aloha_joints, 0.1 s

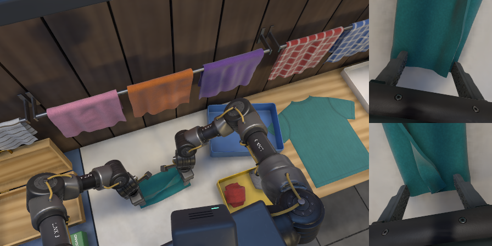R joints 67 14 -116 92 -53 -19 71, 394 -98 42, -6 9 -99, 100 6 -6, 74. L joints 67 16 -119 95 -52 -21 79, 386 109 42, -5 -9 -99, -100 -6 5, 74. Torso joints 880. Camera 111 17 1284, 38 -17 -91, -39 -92 0
[1.176, 0.276, -2.072, 1.658, -0.900, -0.359, 1.381, 0.67, 1.163, 0.251, -2.031, 1.603, -0.933, -0.328, 1.243, 0.67, 0.880]

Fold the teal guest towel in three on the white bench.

[1.171, 0.273, -2.066, 1.624, -0.904, -0.305, 1.361, 0.67, 1.158, 0.235, -2.027, 1.562, -0.953, -0.273, 1.236, 0.67, 0.880]
